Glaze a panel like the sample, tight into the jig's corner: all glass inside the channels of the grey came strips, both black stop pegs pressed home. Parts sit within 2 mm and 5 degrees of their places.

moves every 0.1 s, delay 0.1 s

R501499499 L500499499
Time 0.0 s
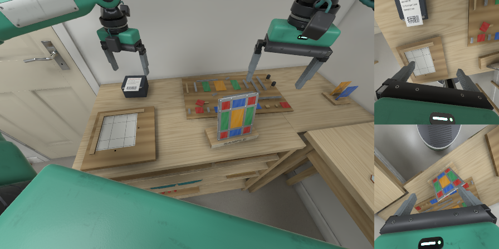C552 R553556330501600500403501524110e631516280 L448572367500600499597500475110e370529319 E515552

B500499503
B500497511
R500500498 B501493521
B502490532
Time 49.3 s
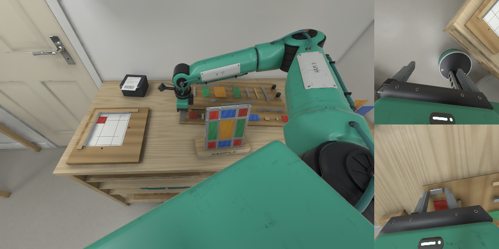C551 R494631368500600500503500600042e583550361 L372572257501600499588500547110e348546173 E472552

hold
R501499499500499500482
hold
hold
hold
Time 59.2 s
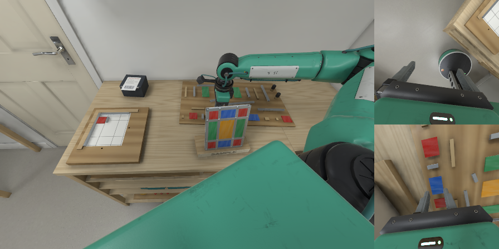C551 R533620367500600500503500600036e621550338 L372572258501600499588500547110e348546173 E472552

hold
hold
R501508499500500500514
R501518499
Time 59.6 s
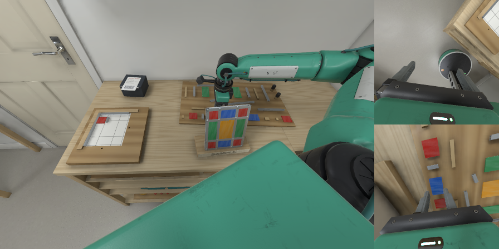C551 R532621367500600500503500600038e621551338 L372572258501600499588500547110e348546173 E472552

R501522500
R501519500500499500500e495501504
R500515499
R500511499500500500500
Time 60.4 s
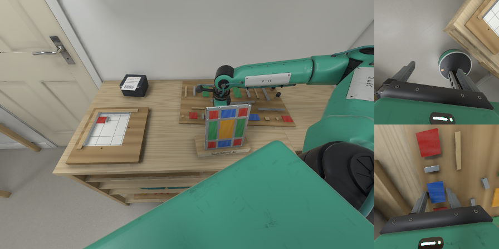C551 R533632367500600500503500600050e619552340 L372571258501600499588500547110e348546173 E472552

R500499499500500500482
hold
hold
hold
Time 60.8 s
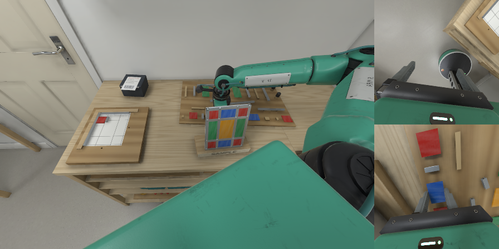C551 R533631367500600500503500600039e619552340 L372571258501600499588500547110e348546173 E472552

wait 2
R500488499500500500490
R498477499
R491471499
R481471499
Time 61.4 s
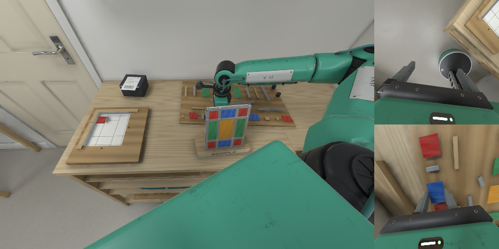C551 R532626367500600500503500600039e619551340 L372571258501600499588500547110e348546173 E472552

R466471498500499500500
R455472497e463484527
R448480497500499500500e454483530
R444489497e448486530
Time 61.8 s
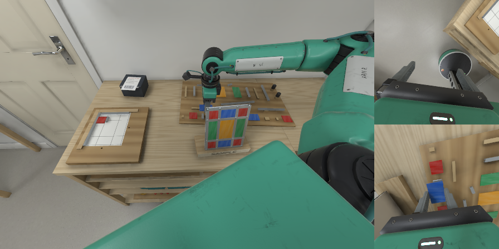C551 R517614366501600500502500600039e610546347 L372572258501600499588500547110e348546173 E472552

R442495496e445491528
R443498496500499501500e444494524
R443499496e443495520
R442499497
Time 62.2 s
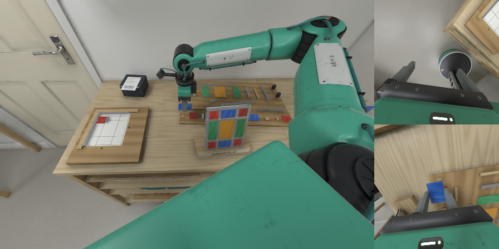C551 R493613365501600499501501600039e588542358 L372572257501600499588500547110e348546173 E472552

R442499497
R443499496500499500500
R443500496
R443499497501499501500
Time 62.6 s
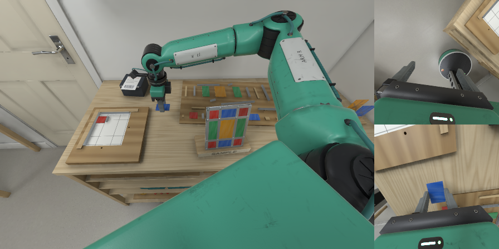C552 R468612363501600499500501600039e563540364 L372571257501600499588500547110e348545173 E472552

R443499497e442500499
R444499497501499501500
R444500497
R445503498500499501500
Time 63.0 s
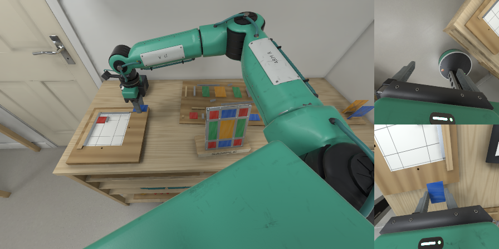C551 R444612362501600500499500600039e539541364 L372571257501600499588500547110e348546173 E472552

R446511498500499501500
R450518498
R459523498
R468523499501499501500
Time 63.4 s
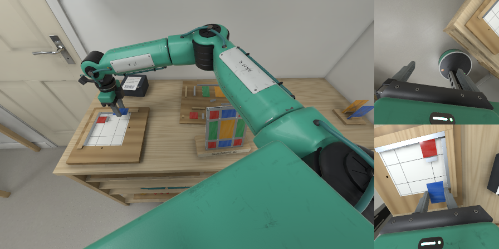C551 R422618361501600499498501600039e517546359 L372571257501600499588500547110e349546173 E472552

R480518500
R489512500
R496505501
hold
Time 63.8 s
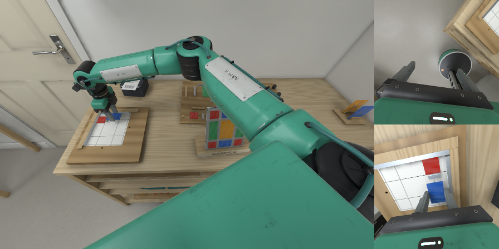C551 R413625360500600500497500600039e506552354 L372571257501600499588500547110e349545173 E472552

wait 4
R502499500
hold
hold
hold
R502504499500499500500
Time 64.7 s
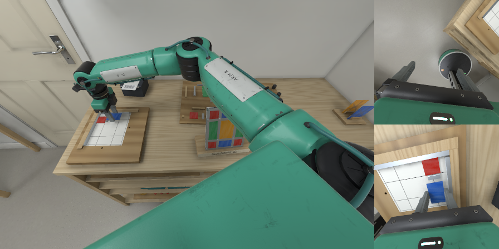C551 R413625360500600500497500600039e505553354 L372571257501600499588500547110e349546173 E472552

R502509499
R501511499
R500508500
R498504500
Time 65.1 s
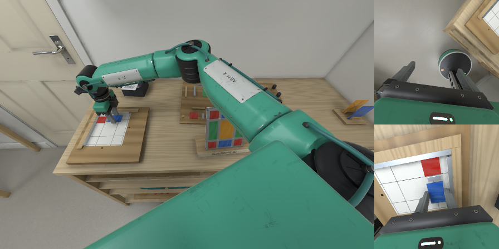C551 R413629360500600500496500600039e505554354 L372571257501600499588500547110e349545173 E472552

R496500499
R495499498
R495499499
R496499500
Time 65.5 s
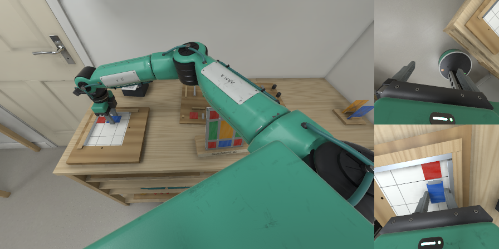C551 R411630360500600500496500600039e503555353 L372571257501600499588500547110e349546173 E472552

R497499500
R499499499
R500499499
hold
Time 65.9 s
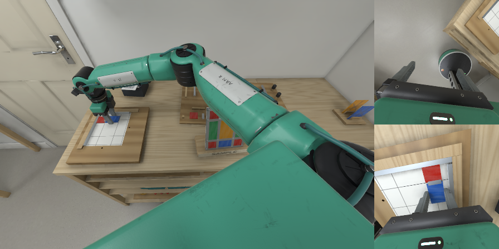C551 R410630360500600500496500600039e501556352 L372571257501600499588500547110e349545173 E472552

hold
R501499499500500500510
R501499499500500500506
hold
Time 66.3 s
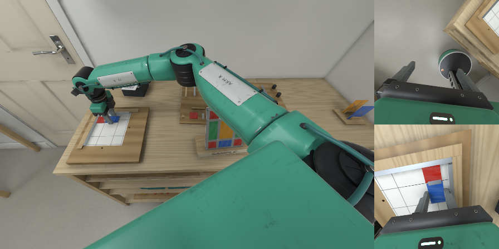C551 R409630360500600500496500600045e501556351 L372571257501600499588500547110e349545173 E472552

hold
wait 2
R502488500
R504477500
R512472500
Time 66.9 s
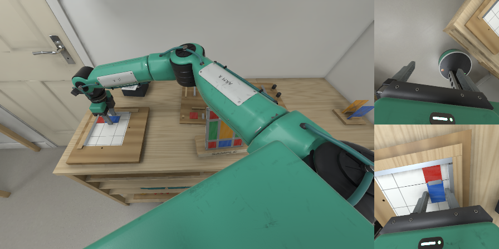C551 R410627360500600500496500600045e502553352 L372571257501600499588500547110e349545173 E472552

R523474501500501500500
R536475503
R546476503
R553482503e549482517
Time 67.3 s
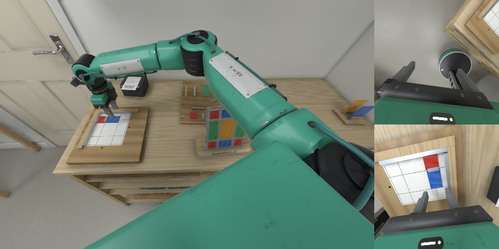C551 R418618361500600500497500600045e511548356 L372571257501600499588500547110e349545173 E472552

R557488502500501500500
R559494502
R559498503
R559499504499501499500
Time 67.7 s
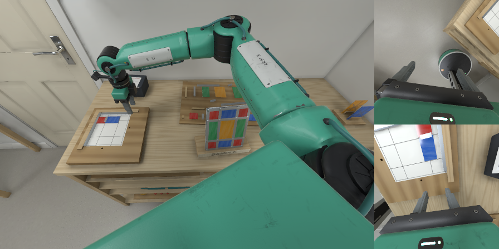C551 R443613362499600501498499600045e539542364 L372572257501600499588500547110e348546173 E472552

R559499503
R559500502
R559500503500501500500e555497496
R559500503
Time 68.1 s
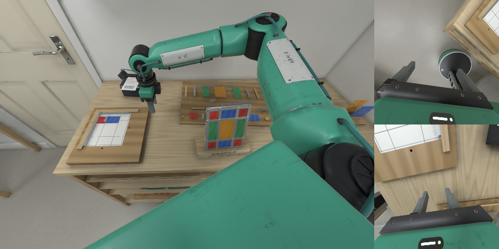C551 R464613364500600500499500600045e557542365 L372572257501600499588500547110e348546173 E472552

R560499503
R559500503499501499500
R559502503
R557506503
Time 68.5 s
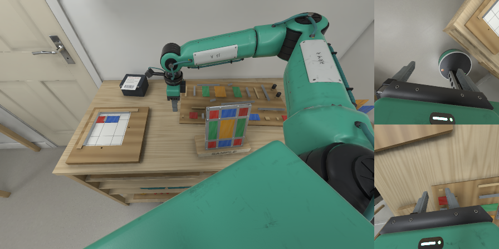C551 R488612365500600500500500600045e581541360 L372571257501600499588500547110e348546173 E472552

R555510502e550506479
R548513502500501500500
R539512501
R527510501500501499500
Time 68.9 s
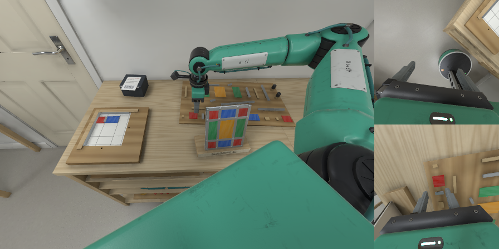C551 R510616367499600500501500600045e602545352 L372571257501600499588500547110e348546173 E472552

R517506500
R508503500
hold
hold
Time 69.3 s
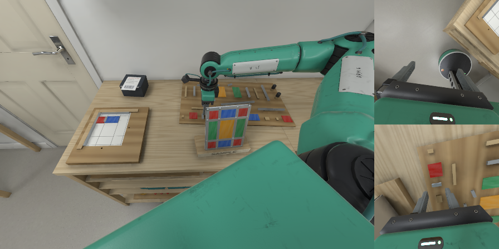C551 R518620367500600500502500600045e608547348 L372571258501600499588500547110e348546173 E472552

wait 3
R500499499
hold
R500499499
hold
hold
R500509499500501500497
R500518499
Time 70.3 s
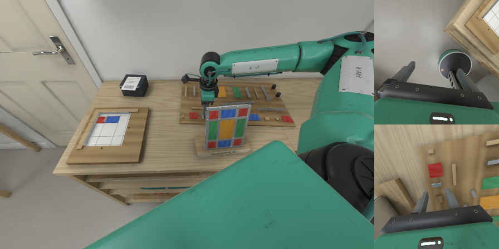C551 R518620367500600500502500600045e608547348 L372571258501600499588500547110e348546173 E472552

R501522500
R501520500
R501516499
R501512499
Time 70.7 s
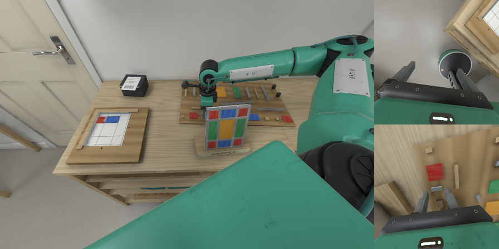C551 R518628367500600500503500600042e607550349 L372571258501600499588500547110e348546173 E472552

hold
hold
hold
R500500499501500501482
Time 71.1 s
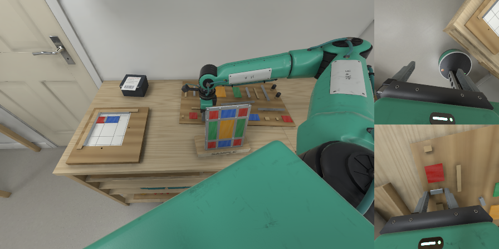C551 R518631367500600500503500600042e607551349 L372571258501600499588500547110e348546173 E472552

hold
R501499499500500500500
hold
hold
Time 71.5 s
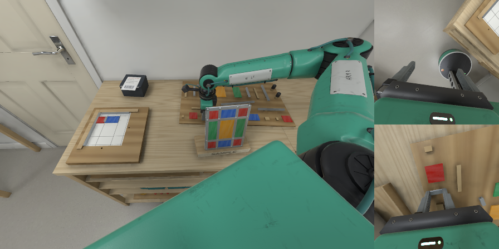C551 R518631367500600500503500600031e607551349 L372571258501600499588500547110e348546173 E472552

hold
R500489500500500500490
R499479499e499491500
R493473499e496488502
R484472498e488488507
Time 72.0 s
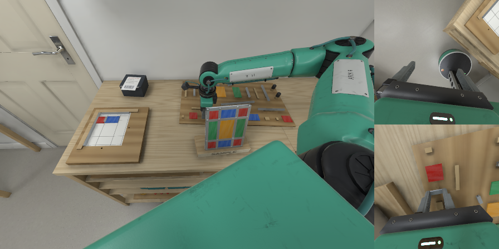C552 R518627367500600500502500600031e607550349 L372572258501600499588500547110e348546173 E472552

R471472498500499500500e475489514
R460472498e466485518
R453480496
R449486496500499500500
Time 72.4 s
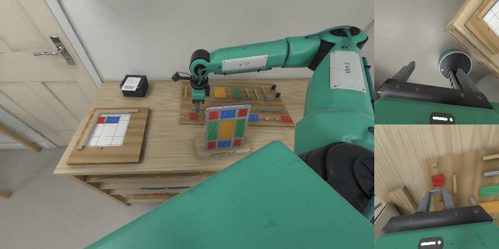C551 R507616367500600500502500600031e598544354 L372572258501600499588500547110e348546173 E472552

R447492496
R446497496 L501499499
R447500496500499501500e447496513
R446500496
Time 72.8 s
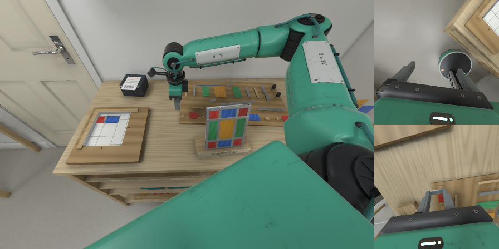C551 R485612365501600500501500600031e577541362 L372571257501600499588500547110e348546173 E472552

R446499496
R447499496
R447499496501499501500
R447500496
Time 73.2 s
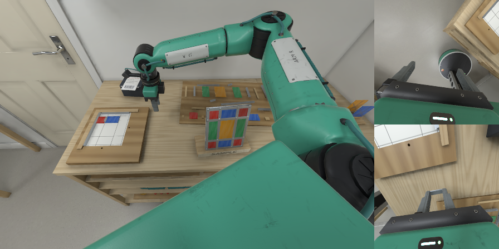C551 R462612364500600500500500600031e554541365 L372572257501600499588500547110e348546173 E472552

R447501497500499501500
R448504497
R451512497501499500500e449510490
R455520497501499500500e452514488
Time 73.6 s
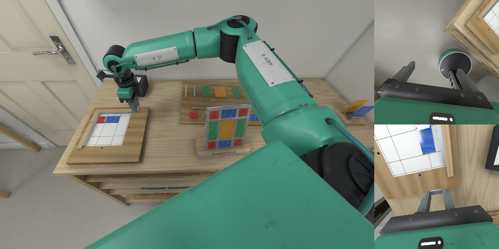C551 R437614362500600499499501600031e527544362 L372572257501600499588500547110e349545173 E472552

R463523498e459516488
R472522499501499501500
R482516499
R490510499
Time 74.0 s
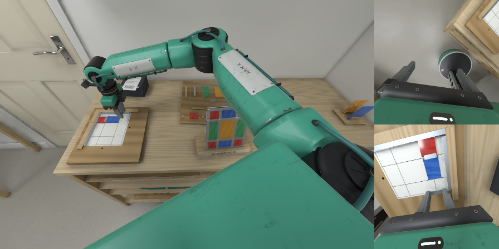C551 R423622361501600500497500600031e515549358 L372572257501600499588500547110e349546173 E472552

hold
R500500500
hold
hold
hold
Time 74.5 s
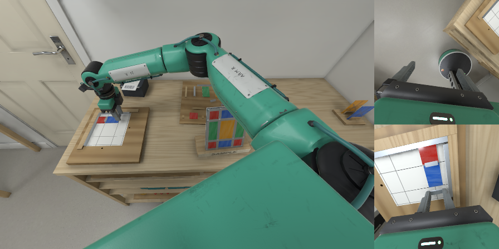C551 R420625361500600501497499600031e512551357 L372572257501600499588500547110e349546173 E472552

hold
hold
R502499499
hold
R502499500
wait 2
R502503500
R502507500499499500500
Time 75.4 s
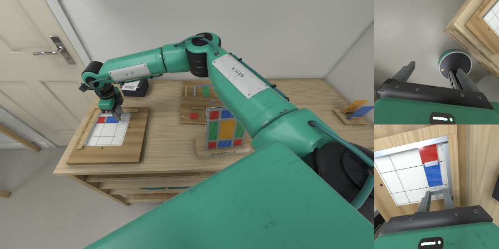C551 R420625361500600501497499600031e512551357 L372572257501600499588500547110e349546173 E472552

R502509500
R501508499
R501507499
R501506499
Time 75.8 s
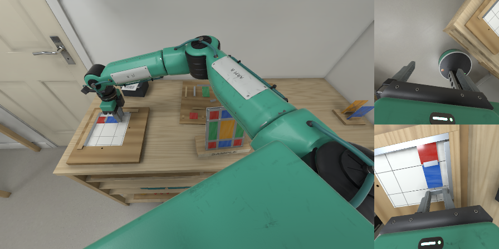C551 R420628361500600500496500600031e512553357 L372572257501600499588500547110e349546173 E472552

hold
hold
R502500500500500500510
R502500500500500500505
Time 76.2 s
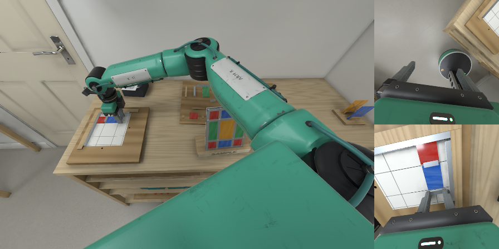C551 R420630361500600500496500600031e511554357 L372572257501600499588500547110e349546173 E472552

hold
hold
hold
hold
R501488500
